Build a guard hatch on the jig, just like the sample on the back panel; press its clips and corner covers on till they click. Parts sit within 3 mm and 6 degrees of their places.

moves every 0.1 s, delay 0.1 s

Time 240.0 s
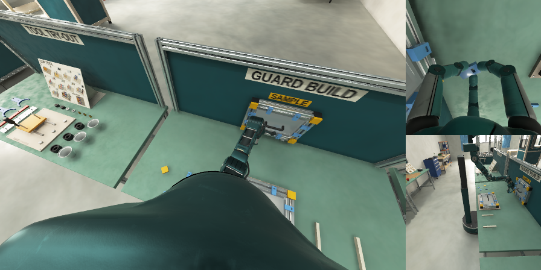C558 R575687358500600500423499436022t500480652i515509651m483510651e528628290

R500500500t500507497m507495496
Rm507495496 B496500500
Rm507494497 B486500500
Rm507494497 B471500500
Ri495496497m507494496 B458500501
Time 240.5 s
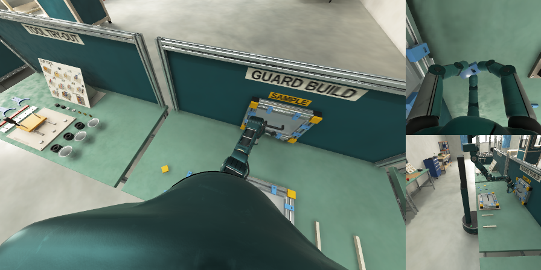C558 R575687357500600499423499436022t500480652i516509651m483510652e527628286

Rm507494496 B448500502
Rm507494496 B442500503
Ri495496498m507494497 B441500502
Ri495496498m506494497 B446500502
Ri495496498m506494497 B455500501
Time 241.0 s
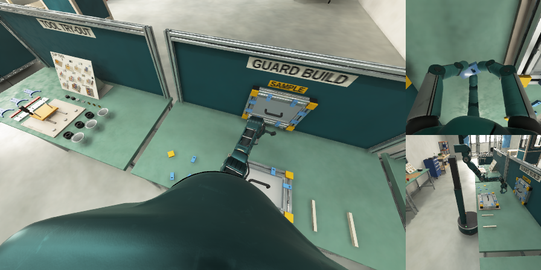C558 R575686359500600500423500436022t500480652i516509651m483510652e528629289

Ri495496497m507494496 B467500501
Ri495496497m507494496 B482500501
Ri495496497m507494496
Ri495496498m506494496
Ri496496498m506494497
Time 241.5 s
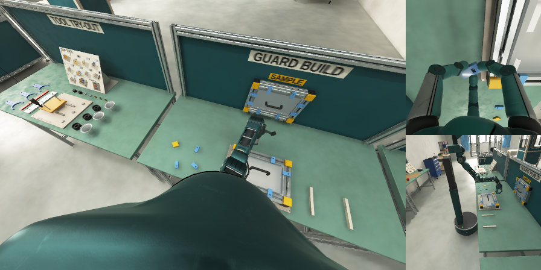C558 R575686359500600500423500436022t500480652i516509651m483510652e529629291

Ri496496498m506494497
Ri495496498m506494497
Ri495496498m506493497
Ri495496498m506493497
Ri495496497m506493496
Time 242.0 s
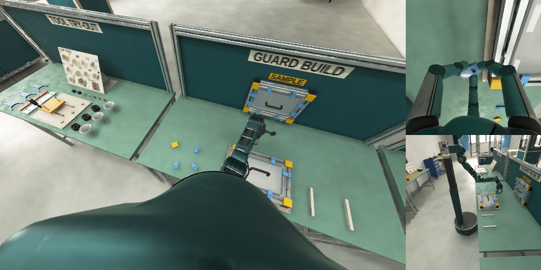C558 R575686359500600500423500436022t500480652i516509652m483510652e529629291

Ri495496497m506493496
Ri496496497m506493496
R501498498500502501500i496496498m506493497
R502495496501506502500i496496498m506493497
R505495493503515505500i496496498m506493497
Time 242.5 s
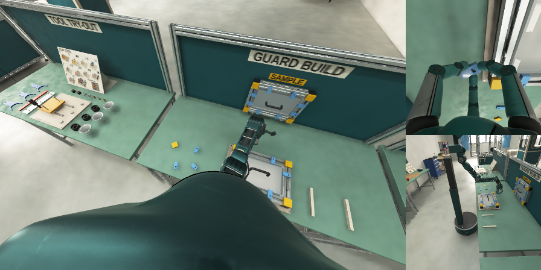C558 R576686358499600500422499438022t500480652i516509651m483510652e529628290

R509497488504526509500i496496498m506493497
R514498485505536512500i496496498m506493496
R517499484507542513500i496496498m506493496
R519500483507544512500t500508497i495496498m507493496
R519500482507545512500t500509496i494495497m508492496
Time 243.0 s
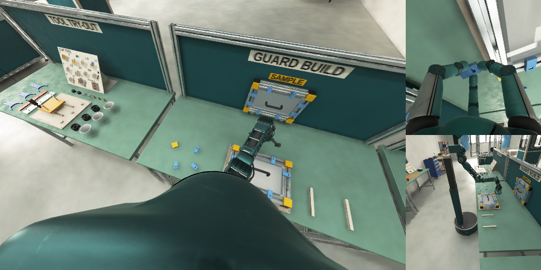C558 R581685352484598516401486491022t500480652i516509651m483510651e534628287

R519499483506545511500t500510496i492494496m509491495
R518499483506545511500t500510495i492493495m510490494
R517499484506545511500i492493495m510490494
R516499484506545511500i492494496m510490494
R516498485505545511500i493494496m510490494
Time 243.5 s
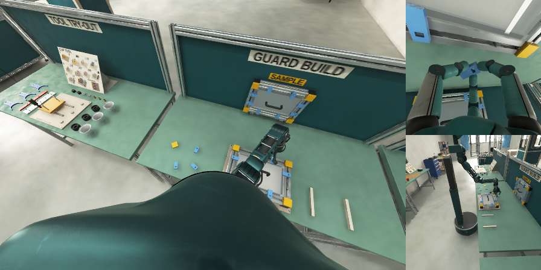C558 R591684343488591540431463562021t500481651i515509651m483510651e540627283

R516497485505545512500i493494496m510490494
R516497484505545511500i493494496m510490494
R517497483505546511500i493494496m510490494
R517497482505545511500i493494496m510490494
R518498482504545510500i493494496m510490494
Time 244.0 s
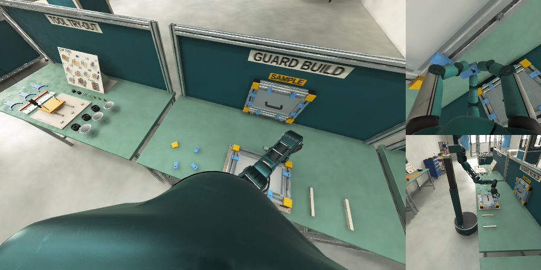C558 R601683335510586551508448585021t500481651i515509651m483510651e545627279

R517499481504545510500i493494496m510490494
R516500480504546511500i493494496m510490494
R515501479504546511500i493494496m510490494
R513501479504545512500i493494496m510490494
R510501477503545513500t500510495i493494496m510490494
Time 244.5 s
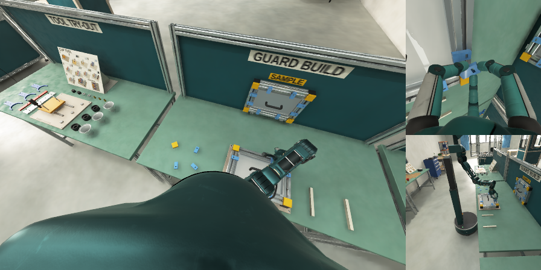C558 R610683324533586538576452543021t500481651i515509651m483510651e549626274

R509500475503545514500i493494496m510490494
R507500474502544514500i493494496m510490494
R506500472502544515500i493494497m510490494
R505500469501544516500i493494497m510490494
R504501466501545515500i493494497m510490494
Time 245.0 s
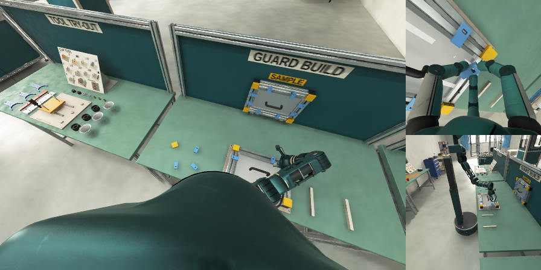C558 R614683309530594515591475467021t500481651i515509651m483510651e553626267

R504504465501545515500i493494496m510490494
R503507464501545515500i493494496m510490494
R502507467501542514500i493494496m510490494
R500509471501539513500i493494496m510490494
R500509478501531510500i493494496m510489494
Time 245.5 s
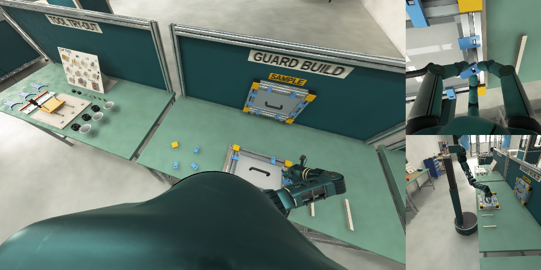C558 R615686291508600500542496410021t500481651i515509651m483510651e554628258

R499508486501519506500i493494496m510489494
R499506494501509502500t500509496i496496497m508491495
Rt500508497i498497498m506492496
Ri498497498m506492496
R501499500499500500500i497497499m506492496
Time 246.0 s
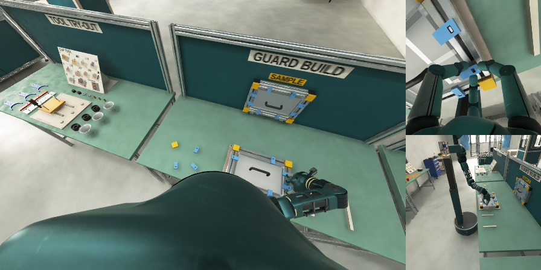C558 R615689286500600500518500402022t500481651i516509651m483510651e553629255

Ri497497499m506492496
R500500500i497496499m506492496
R500500500i496496498m507492496
R502500499501498501500i496496498m507491496
R502501499i496496497m507491495
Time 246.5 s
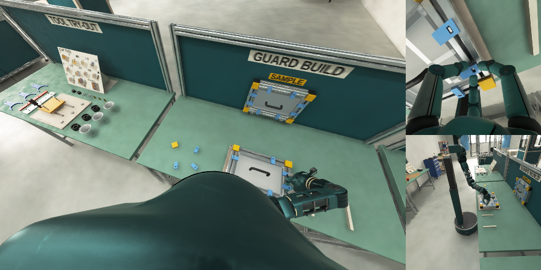C558 R615689286500600500518500402022t500480652i516509652m483510652e554628255

R502503500501499501500t500509496i495495497m507491495
R501504500i495495497m508491495
R500503500i496496498m507491496
R499504500i496496498m507491496
R499504500i496496498m507491495
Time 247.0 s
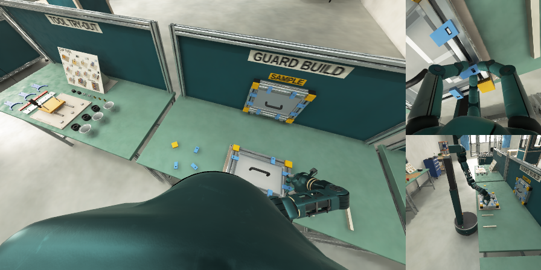C558 R616691286498600501520501402022t500480652i516509651m483510651e555627255

R500503500i496496498m508491495
Ri496496498m508491495
Ri496496498m507491496
Ri496496498m507491496
Ri496496498m507491496
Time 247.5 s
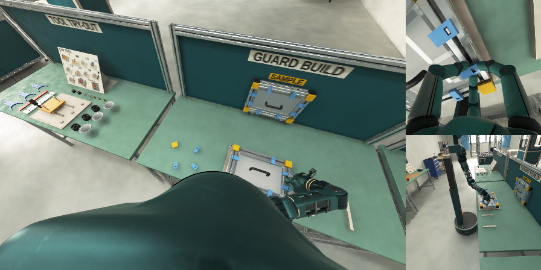C558 R616692286498600501520501402022t500480651i516509651m483510651e555627255

R500501500t500505498i498498499m504495498
R500502500t500499500i499500500m501500500
R500502500i501500500m499500500
Rt500499500i502501500m499501500
Rt500498500i502501500m498501500
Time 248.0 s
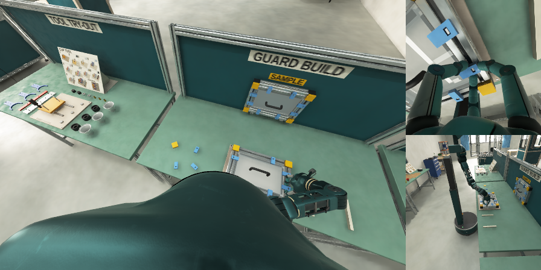C558 R616692286498600501520501402025t500479652i517510651m482511652e556627255

Rt500497500i503502500m498501500
R499497500t500497500i503502500m497502500
R500491500t500497500i504502500
R502489502i504502501m497502500
R505492505t500498500
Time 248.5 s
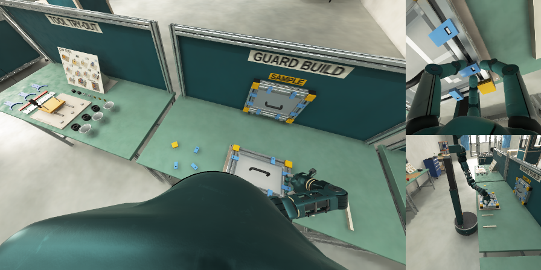C558 R616690286499600501520501402033t500475652i521512651m478512652e556627255

R508496509499500499500
R510500512
R509503510
R504505505
R501506501500500499500
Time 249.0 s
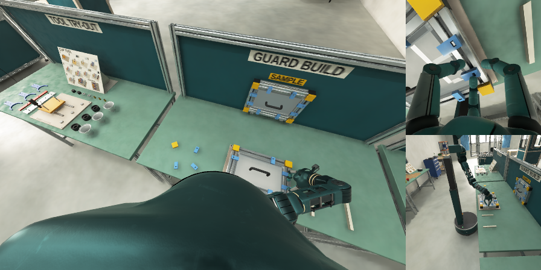C558 R620689290499600500520500402037t500473652i523513652m477513652e560623258

R499507499
R499507499m500500501
Rm499501502
hold
R501506501m497502503
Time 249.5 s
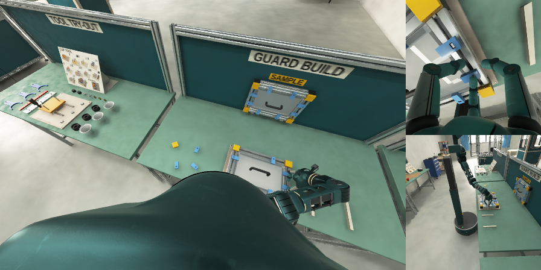C558 R621690290500600500520500402036t500473652i523513652m478513651e561622259

hold
Rm497502503
R500503500t500493500i506504500m491505503
R500498500t500490500i509505500m486508503
R499492500i508505500m484509502
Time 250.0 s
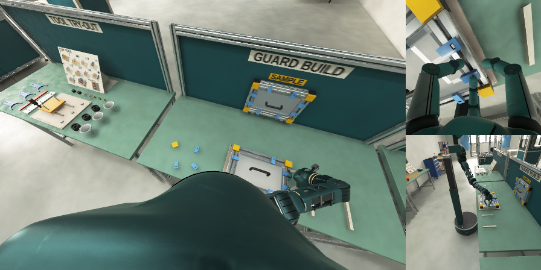C558 R620690290500600500520500402048t500467652i527516652m473516653e560622258

R497487500m487508501
R488481504500499500500m499501499
R474475510500497500500m504498499
R458477517500495500500m505497499
R445483524500493500500
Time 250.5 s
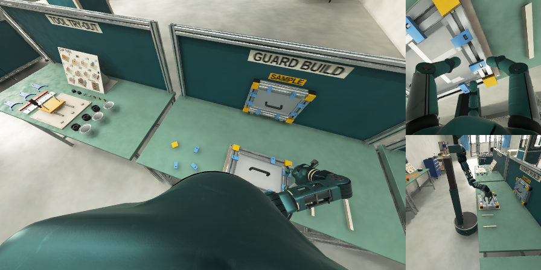C558 R610679294501600500524500403059t500463652i532519652m466520653e551630259

R438490527500491501500m502499500
R435495527500489501500
R434499527500488501500
R434500527500487501500
R435500527500485501500
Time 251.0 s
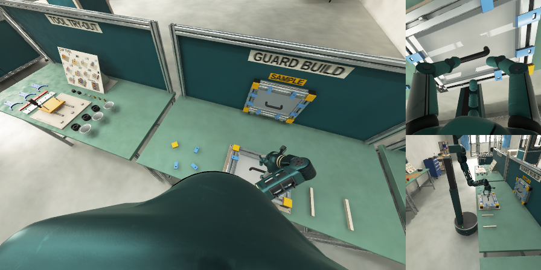C558 R576677308501600500543500410058t500463652i532519652m467519653e529640261

R435500527500484501500
R435501527500483501500
R435501527500483501500
R435500527500482501500
R435500527500481501500
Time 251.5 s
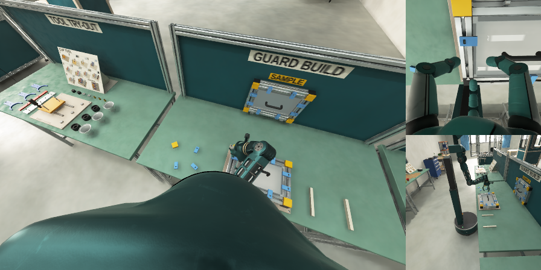C558 R545677321501600499566499425058t500463652i532519652m468519653e517643261

R435501527501481501500
R435501528501482501500
R436502528500482501500
R436503528500483501500
R435505528501484502500
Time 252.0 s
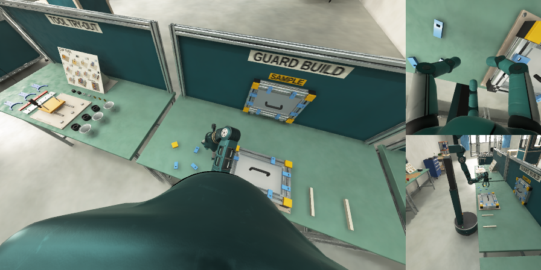C558 R507677337501600499589499454058t500463652i532519652m468519653e508643269

R435506528501485501500
R435508528501486501500
R436510528500487501500
R437513527500489501500
R437517527501490501500
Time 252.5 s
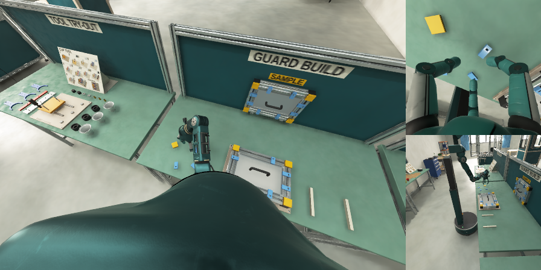C558 R472682351501600499597499477058t500463652i532519652m468519653e497637283

R443524524501492501500
R453531520501494501500
R468531514
R485524508501498501500
R496514503
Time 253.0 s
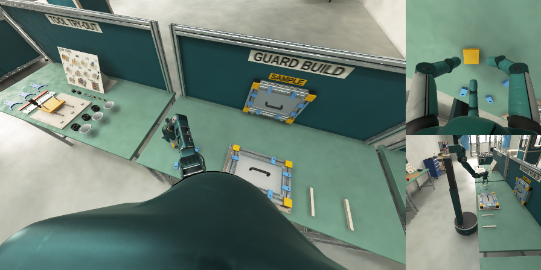C558 R451696359501600499599499486058t500463652i532519652m468519653e488629295

R500505501
hold
hold
R499510500
R499518500
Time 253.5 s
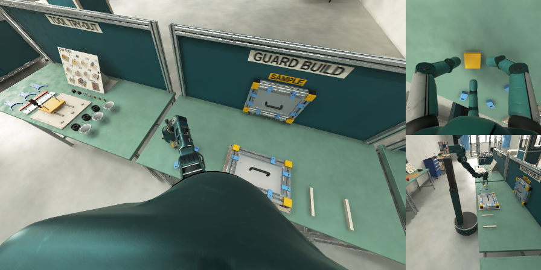C558 R451699360500600500599500487058t500463652i532519652m468519653e487628296

R499519501
R500514501501500501500
R500508500
hold
hold
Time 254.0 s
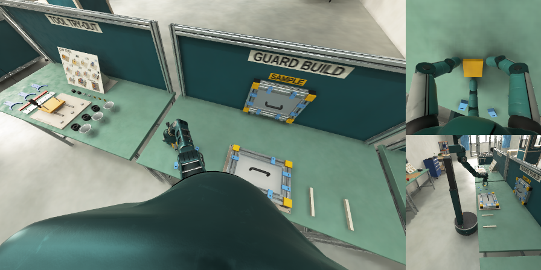C558 R451705360499600500599501487058t500463652i532519652m468519653e486627298

hold
hold
Rt500504501i495497500m505497500
Rt500510501i490494500m510494500
Rt500511500i490494500m510494500
Rt500504499i495497499m506497499
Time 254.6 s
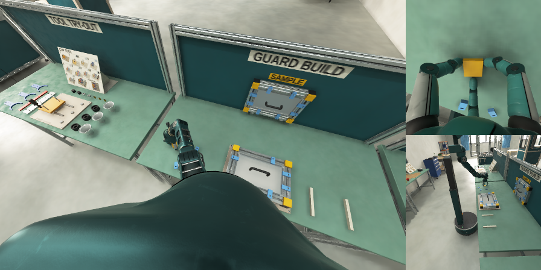C558 R451705360499600500599501487043t500470653i526515653m475514653e486627298

Rt500506497i491495496m507496496
Rt500510495i486492493m511494494
R500497500t500511496
R500491500m508496497
R504481497500501500500i488492495
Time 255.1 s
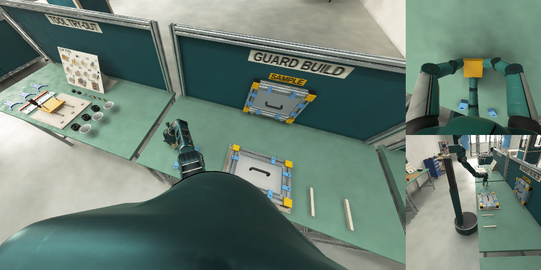C558 R451705359499600500599501487038t500470652i525514652m479512650e487627297

R510471492500503500500
R521468484500506500500
R533470475500508499500
R543476466499510499500
R549482461499513500500
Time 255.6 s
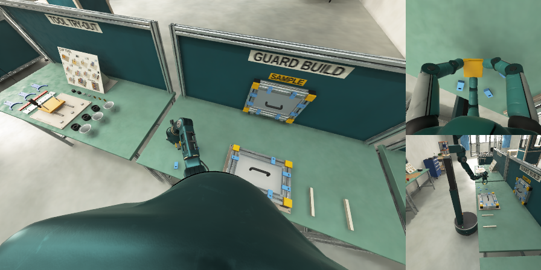C558 R464689349500600501597501475039t500470652i525514652m479512651e495638280

R553488458499514500500
R555493457499514499500i488491495m506496498
R555496456499514499500i488491495
R555499456499514499500i488491495
R555500457499514499500i488491495m507496497
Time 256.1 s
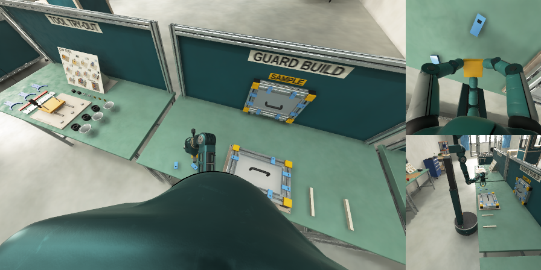C558 R493685327499600501587501451039t500470652i525514652m479512651e503646254

R556501457499514499500i488491495
R556501457499514499500i488491494
R555502457499514499500i488491494
R553504458499514499500i488491495
R550506461499513499500i489490495m506496498
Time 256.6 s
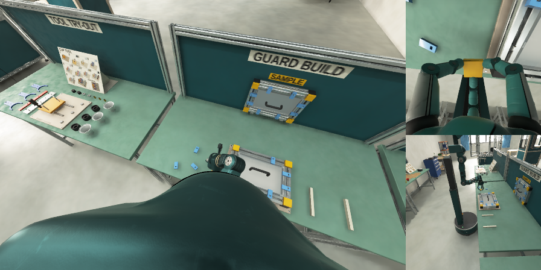C558 R522686304499600501572501430039t500470652i525514652m479512651e498646240

R540508470499510499500i489490495m506496498
R523511482499505499500i489490495m506496498
R510510493499502499500i489490495m506495497
R503505498i489490495m506495497
Ri489490495m506495497
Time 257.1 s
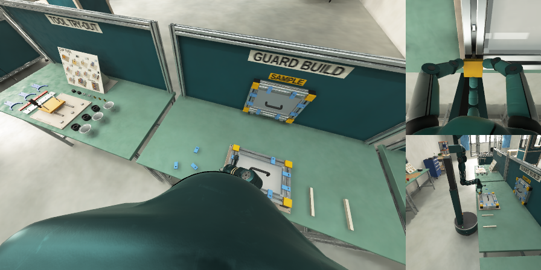C558 R534689295500600500564500424039t500470652i525514652m479512651e496646240

Ri489490495m506496498
Ri489490495m506496498
R500501500i489489495m506496498
R501502501501500500500i489489494m506495497
R501503501i489489494m506496497
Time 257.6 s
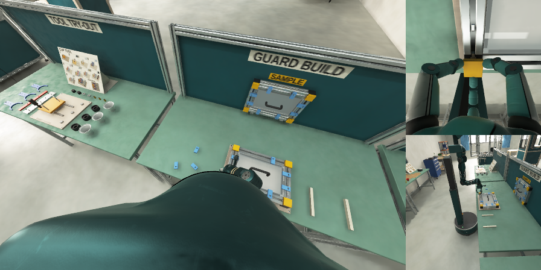C558 R534690295500600501565500424039t500470652i525514652m479512651e496646240

R501503500501499500500t500511496i489489495m506496498
R500503500i489489495m505496498
R500503500i489489495m505496498
R500503500i489489495m505496498
R500504500i489489495m505496498
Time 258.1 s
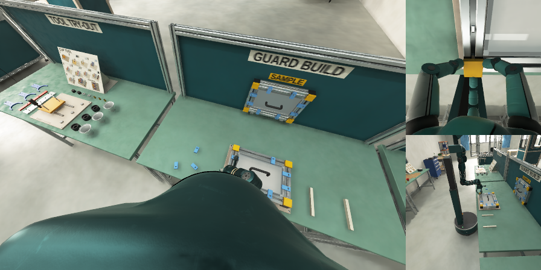C558 R534692295500600501565501424039t500471652i525514652m479512651e496646240

R500503500i489489495m505496498
Ri489489494m505496498
Ri489489494m505496498
Ri489489494m505496498
Ri489489495m505496498
